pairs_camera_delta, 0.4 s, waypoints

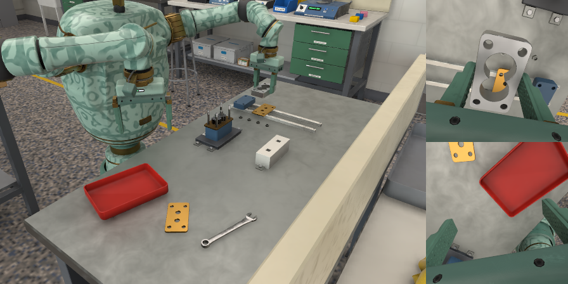R -173 -41 876, 1 86 51, -99 9 -14, 110. L 185 -197 1246, -2 86 51, -80 -32 51, 54. Base. Camera 629, 0 -86 -51

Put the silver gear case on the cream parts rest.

R: position x=+0 y=+0 z=+1 rotation rx=+0.3 ry=-0.1 rz=-0.2 | L: position x=+70 y=+5 z=+50 rotation rx=+0.3 ry=+0.2 rz=-0.6 grip=-10 | base forward=+0 left=+0 turn_left=+0.0
